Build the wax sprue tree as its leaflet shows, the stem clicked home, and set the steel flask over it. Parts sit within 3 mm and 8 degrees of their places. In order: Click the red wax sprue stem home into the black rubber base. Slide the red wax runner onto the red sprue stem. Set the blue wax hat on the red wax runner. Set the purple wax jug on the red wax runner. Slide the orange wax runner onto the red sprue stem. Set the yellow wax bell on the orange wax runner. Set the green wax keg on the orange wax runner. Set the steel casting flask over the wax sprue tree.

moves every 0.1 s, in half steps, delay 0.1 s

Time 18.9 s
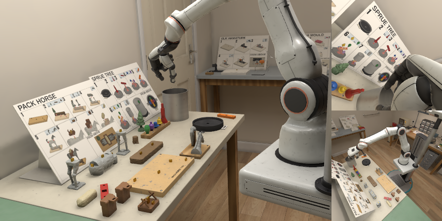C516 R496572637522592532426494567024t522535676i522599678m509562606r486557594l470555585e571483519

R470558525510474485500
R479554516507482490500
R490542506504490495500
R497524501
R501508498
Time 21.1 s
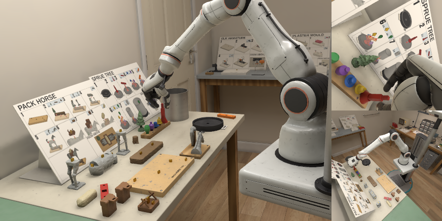C516 R489604642525587543413501550016t522540676i522592678m509562605r486557593l469555584e560493531

R501514498t500501500i499501500m500500501r500500501l501500501
hold
Rr500500502
Rt500501501i500500501
Rt500504500i500497500
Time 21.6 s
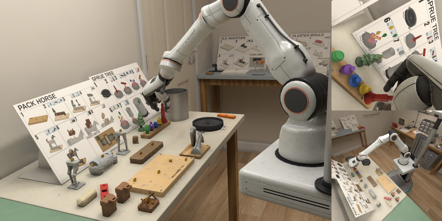C516 R489607642525587543413500550015t521541677i522592678m509562606r486557594l470555585e559495532

Rt500506500i501496500
Rt500506500i501495500
Ri501496500m499500500
Rt499504500i500495500
Rt500505500i500495500
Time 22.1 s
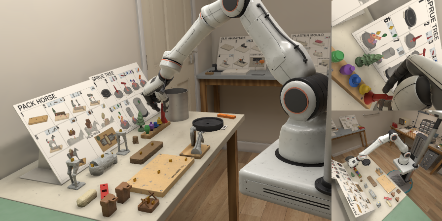C516 R489607642525587543413500550004t522548677i523587678m508562606r486557594l470555585e559495532

Rt500505500i500495500
Rt500505500i500495500
Rt500502500i499500500m501500500
Rt500506498i500494498m501500498r500500499l500500499
Rt501511496i502489496m501499495r500500496l500500496
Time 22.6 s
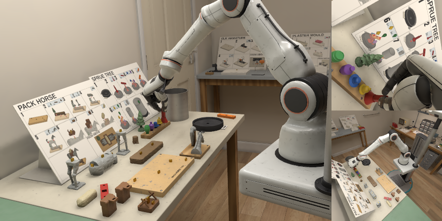C516 R489607642525587543413500550000t521554677i523581678m508562606r486557594l470555585e559495532

R503496499l501500496
R503486499t500500501i500500501m500500502r500500501l500500501
R501472498i499501502
R501462498t499501501i499499501
R501462498i500496500
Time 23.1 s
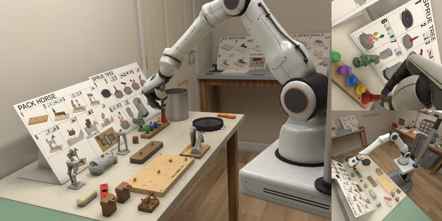C516 R489603642525587543413500550000t522558676i523578678m509561605r486557593l470555584e560494531

R503474499t500507498i501492498m500500499r500500499l501500499
Rt502516494i503484494m500500496r500500496l501501497
Rt503524491i504477490m500500495l501501496
Rm500500495r500500496l501501496
Rr500500497
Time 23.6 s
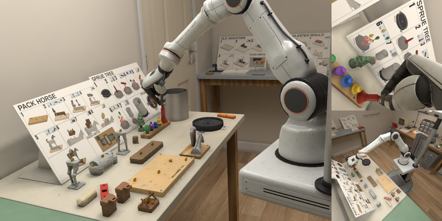C516 R489599642525587543413500550000t521560676i523574678m509562601r486557590l470556581e561492530

R501488498t502515494i503485494
R501474498t501498498i501501498m500500503r500500502l501500502
R501464498t500481500i499517500m500499505r499501505l500500504
R501464498t500485501i499514501
R503474499t500493501i499507502m500500503r500500503l500500503
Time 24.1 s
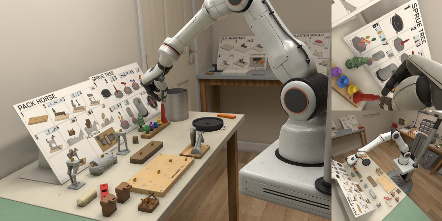C516 R489593641525587543413500550001t521550676i523583677m509561603r486557591l470557582e562491528

Rt500496500i499504501m500501502r500499502l500499502
Rt500492500i498509500
Rt500487500i499514500
hold
hold
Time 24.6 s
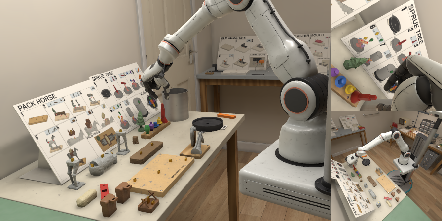C516 R489591642525587543413500550023t521536676i522599679m509562605r486557594l470556584e563490528

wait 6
Rt500500501
hold
Rt500501500
hold
hold
R503494504494500504500
R506488510488500507500
R507494512485500508500
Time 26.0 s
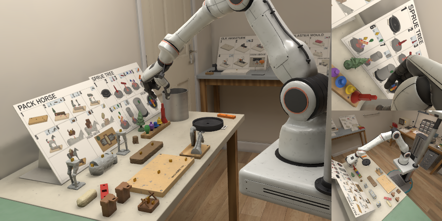C516 R489591642524588542413500550026t521534676i522601679m509562605r486557594l470556584e563490528

R504508506486500511500
R503512504489500508500
R502502501
hold
hold
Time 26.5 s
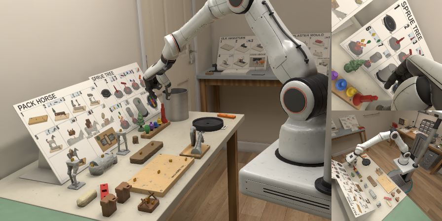C516 R489592643518593532413500550026t521534676i522602679m509562605r486557594l470556584e564492532

R503502499i499499500
R502518501t500504500i499494500
R501538503499500502500
R501554503t500504500
R502558501t500499500i500497499
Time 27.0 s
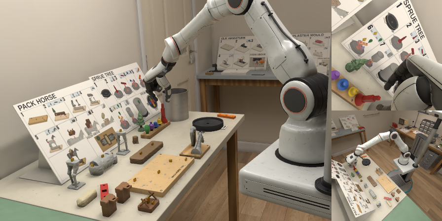C516 R489596644518593532413500550021t521537676i521597679m509562605r486557594l470556584e563493533

R501548498t500504499i501493498m500500499r500501499l501500499
R501532498t500501500i500499500m499500500r500501500l501500500
R501514498t500503500i500498500m499500500
R501504498t501509498i501491498m500500497r500500497l500500497
Rt500500501i500502500m500500501r500500501l500500501
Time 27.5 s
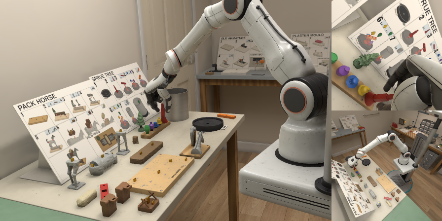C516 R489608644518593532413500550016t522540676i522594678m509562605r486557594l470556584e561497536

Rt500499501i500501501r500500501l500500501
Rt499500501i499501501
Rt500504500
Rt499505500i500496500
Rt500505500i501497500
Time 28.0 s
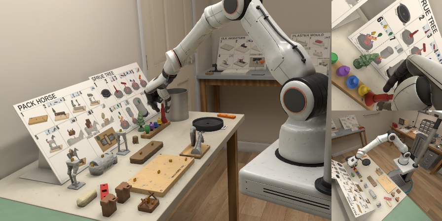C516 R489608644518593532413499550011t522544677i522590678m509562606r486557594l470556585e561497536

Rt500504500i501496500
Rt500504500i500496500
Rt500504500i500497500
Rt500504500i500496500
Rt500504500i500496500
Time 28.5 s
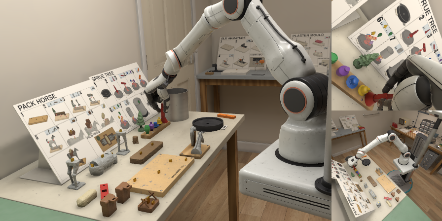C516 R489608644518593532413499550002t521550677i523585679m509562606r486557594l470556585e561497536

Rt500501500i499500500
Rt501508497i501492497m500500498r500500498l501500498
Rt502517494i503484494m500499495r500500496l501500496
Rt502522492i504478492r500500496
R503496499m500500495r500500496l501501496
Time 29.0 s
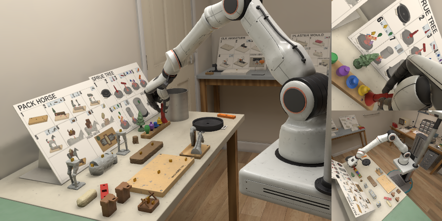C516 R489608644518593532413499550000t522552676i523583678m509562604r486557592l470556583e561497536

R503484499i503479492m500500495r500500496l501501496
R501470498i503479492r500500496
R501460498m500500496r500501496l500501497
R501462498m500500496r500501496l500501497
R503474499
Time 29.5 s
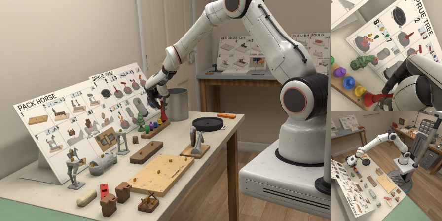C516 R489603644518593532413499550000t521553676i523582678m509561597r486557585l470557577e562495535

Rm500500496r499501496l500501497
hold
Rm500501497r499502498l500501498
R504498497500502500500
R514496494500512500500t504521492m500502498r500502499
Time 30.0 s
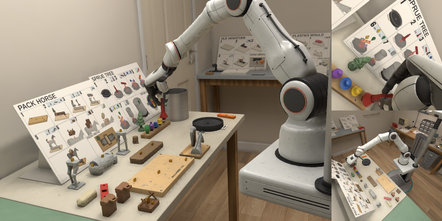C516 R489600644518593532413499550000t521553676i523582678m509562591r486559580l469559573e562494534

R525496490501522498500
R533494487503528499500
R537492487503530499500
R539492488503530499500
R537492487502532496500
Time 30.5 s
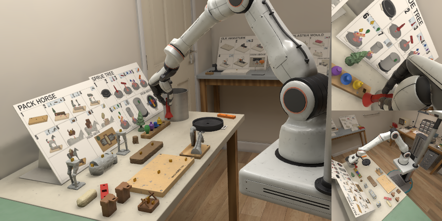C516 R496599641524593528425499566000t521553676i523582678m509564589r486560580l469559572e564491530

R540492486502534496500
R540492486504534497500
R542492487504534497500
R541492489502534496500
R539492488502532496500
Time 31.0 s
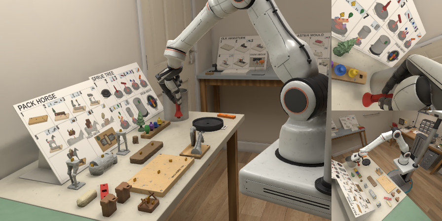C516 R508598638532592521449498586000t521553676i523582678m509564589r486560580l469559572e564488526

R542492487502532496500
R545494486502532496500
R547494485502534496500
R550494484502534496500
R551496482502532496500
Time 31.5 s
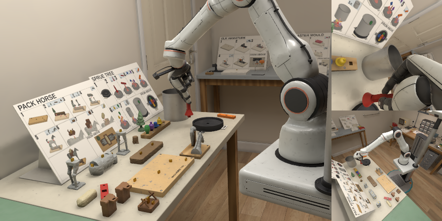C516 R520596634538592512477497597000t521553676i523582678m509564589r486560580l469559572e565487524

R550498484502532496500
R547500485501534498500
R541502489499534497500
R537504491500534496500
R533506491502532496500
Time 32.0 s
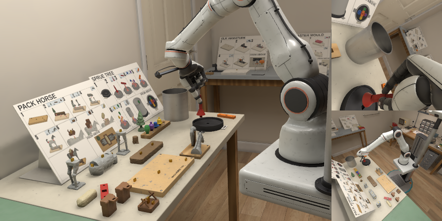C516 R532596630540591501508496600000t521553676i523582678m509564589r486560580l469559572e565488525

R527508491501532498500
R520512494501534498500
R517516497500534496500
R512516499500530496500
R507516499501526498500
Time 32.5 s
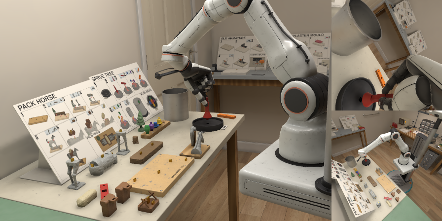C516 R539599628540591489538494592000t521553676i523582678m509564589r486560580l469559572e561493530

R504510497501516498500
hold
Rt505521493r499501499
hold
R500500500
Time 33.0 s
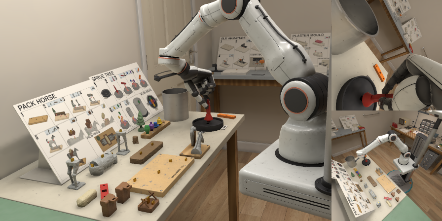C516 R539601628540590485549493587000t521553676i523582678m509564589r486560580l469559572e558496534

R496500503
R493502505501498498500
R495506502
R500508500
R503506499502498501500
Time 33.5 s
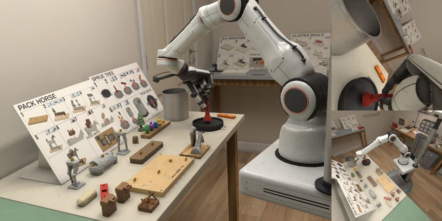C516 R538603629541590485549492587000t522553676i523582678m509564589r485561579l469559572e557497535

R503506499
R501508498
R501512498
R502514496
R504518497
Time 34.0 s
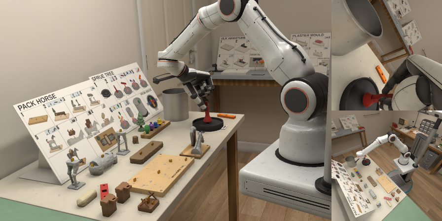C516 R538604629541590487548492587000t521553676i523582678m509564589r485561579l469559572e557498535

hold
Rt503521493
hold
hold
R505508494
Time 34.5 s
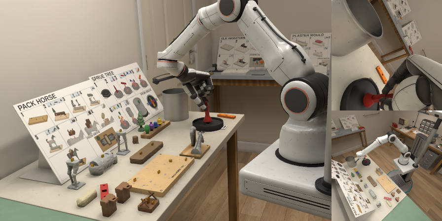C516 R538604630541590487548491587000t520553676i523582678m509564589r485561579l469559572e557498535

R505498494
R506488496
R504482497
R503484499
R501492498
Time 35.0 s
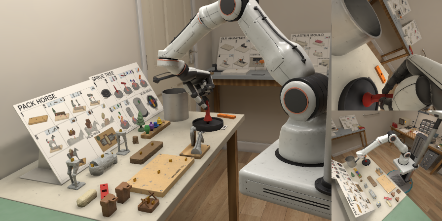C516 R538602629541590486548492587000t521553676i523582678m509564589r485561579l469559572e557497534

hold
hold
R501502498499500502500
R500506500
R502506501
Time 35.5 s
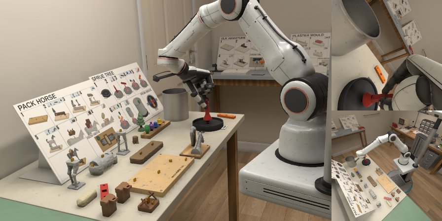C516 R538602629540591486548493588000t521553676i523582678m509564589r485561579l469559572e558497534

R501506498
R501508498
R501508498
R503508499
R501508498
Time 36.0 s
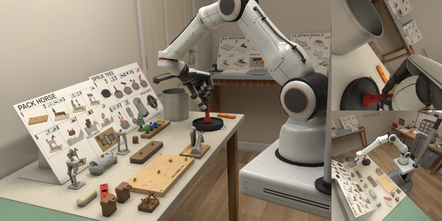C516 R538604629540591486548493587000t521553676i523582678m509564589r485561579l469559572e557498535

R501510498
R501508498
hold
R501500498
hold
Rt502521492
hold
R503506499
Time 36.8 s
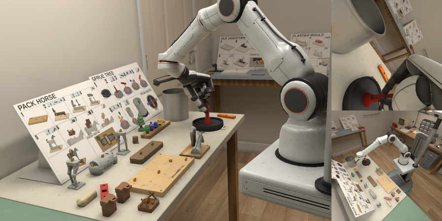C516 R538606629540591486548493587000t520553676i523582678m509564589r485561579l469559572e557498536

R503510499
R501516498
R502520496
R504520495497500501500
hold
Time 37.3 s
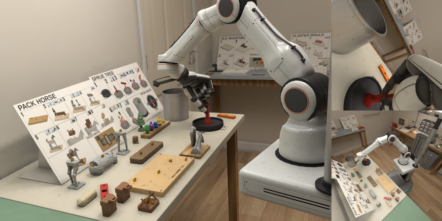C516 R538607629540591486548492587000t518554675i523582678m509564589r485561579l469559572e556499536

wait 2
R504508497
R504500497
R504494497
R504488497
hold
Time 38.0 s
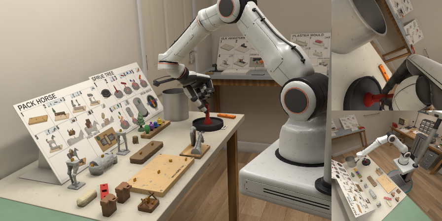C516 R538607629540591485548493587000t519554675i523582678m509564589r485561579l469559572e556499536

R503490499
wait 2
R501494498
R501498498t502515495i502483494
Rt501505498i501494498
R501498498t500499500i500501500l500500501
Rt500499500i500501500l500500501
Rt501498500i500502500l501500500
Rt501498500i500502500l501500500
Rt501494500i499505499m500499502r500499502l501499501
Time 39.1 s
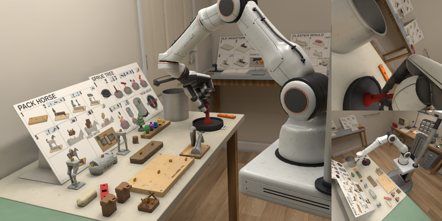C516 R538607629540591485548493588002t520551676i523585678m509564589r485561579l468559573e557498536

Rt500490501i498508500m500501505l500500504
Rt500491501m500500507r501497508l500499505
Rt501495500m500496508r500498505l502496506
Rt501498500m500498509r501496506l502497507
Rm500500507r500498505
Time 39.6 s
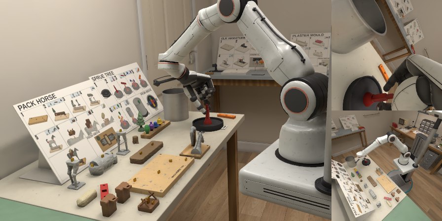C516 R538607629540591485548494588016t520541676i522594678m509562597r486558586l469557578e557498536

R503496499t500497501i499501500m500502505l500501504
R503486499t500494500i499505499m500500503r500500503l500500502
R501470498i500505500r500501502
R501454498r500501502
R501444498
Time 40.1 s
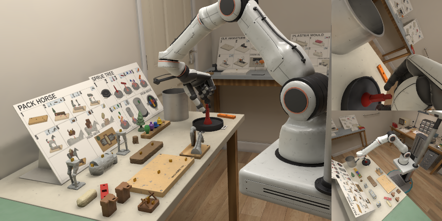C516 R538604629540591485548493588023t521535676i521598678m509562605r486556592l469555584e557497535

R503450499r500501501
R502462501
R501480498
hold
R501500498
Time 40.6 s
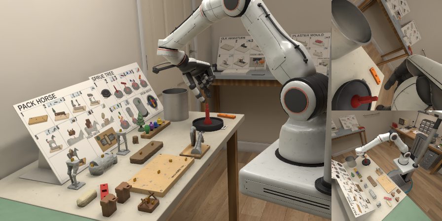C516 R538593629539591485548493588024t521534676i522599678m509562605r486557594l470555584e560494532

hold
hold
Rt500494501i499507501
Rt500479503i499523502
Rt500463502i499534501
Rt501460498i501539496
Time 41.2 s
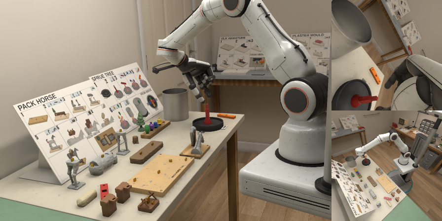C516 R538593629540591485548494588037t521526678i521609680m509562605r486557594l470555584e560494532

Rt501472496i501526496
hold
hold
hold
hold
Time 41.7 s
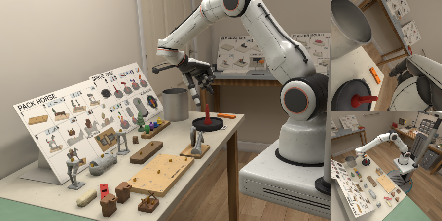C516 R538593629540591485548494588098t522485675i522648676m509562605r486557594l470555584e560494532

hold
hold
R498482495499488502500t500509501i500490502
R494466488496476503500t500514501i500484502
R486462473496470505500t500515501i500484501
R473472458495468506500t500513500i500488500
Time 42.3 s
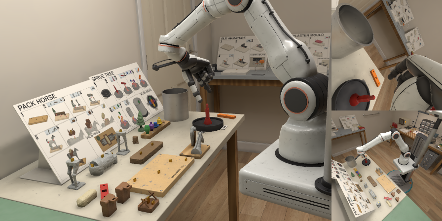C516 R537589628540591488537496593080t522496676i522635678m509562605r486557594l470555584e562491529

R460484441495468506500t500513500i500488500
R448496428495468506500t500513500i500488500
R444506422493468505500t500513500i500488500
R445512420492470507500t500510498i500488492
R448514424494470508500t500509494i500488486
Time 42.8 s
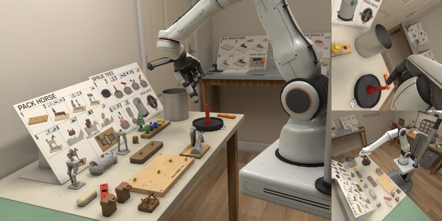C516 R524588610539592496506502600050t522516677i522615678m509562605r486557594l470555584e568482515

R448514424494468508500t500509487i502488480
R448514424492466507500t501508484i502490486
R448516424492466507500t500503492i501497493
R446516423492468507500t501506491i500498499
R445516425492468507500i500497500
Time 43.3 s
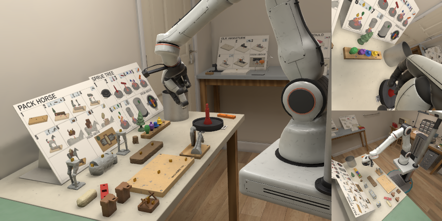C516 R509592590534594503475506597030t522529661i524599656m509562605r486557594l470555584e573478504

R446516423491466509500
R448516424491466509500t500502498
R448516424492466507500t500502500
R447516426490468506500t501503500
R445516425489466508500
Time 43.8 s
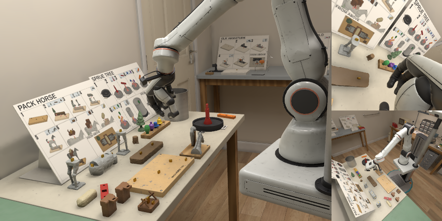C516 R494597569528596507445510583022t523535655i524596656m509562605r486557594l470555584e576476498

R446516427491466509500
R449514426492468507500t500501500
R447516426492468507500
R447516426491468509500
R449516426489466508500
